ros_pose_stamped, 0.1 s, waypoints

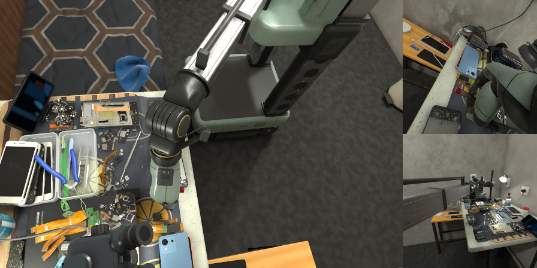R 500 682 55, -1 -9 -100, 18 98 -9, 0, tips 18 35 106, 19 57 107, 6 44 67, -10 42 59. Camera 540 828 725, -20 -40 -90, -97 17 14
pose: {position: {x: 0.4998, y: 0.6822, z: 0.0548}, orientation: {x: -0.090, y: -0.995, z: 0.044, w: 0.002}}
gripper: {position: 0.0000}
thumb: {thumb_x: 0.0178, thumb_y: 0.0355, thumb_z: 0.1059}
index: {index_x: 0.0185, index_y: 0.0569, index_z: 0.1072}
middle: {middle_x: 0.0062, middle_y: 0.0440, middle_z: 0.0665}
ring: {ring_x: -0.0102, ring_y: 0.0415, ring_z: 0.0593}

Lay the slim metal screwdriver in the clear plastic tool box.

pose: {position: {x: 0.5758, y: 0.6380, z: 0.0606}, orientation: {x: -0.287, y: -0.958, z: 0.023, w: -0.005}}
gripper: {position: 0.0003}
thumb: {thumb_x: 0.0178, thumb_y: 0.0380, thumb_z: 0.1049}
index: {index_x: 0.0186, index_y: 0.0544, index_z: 0.1063}
middle: {middle_x: 0.0062, middle_y: 0.0442, middle_z: 0.0666}
ring: {ring_x: -0.0102, ring_y: 0.0407, ring_z: 0.0589}
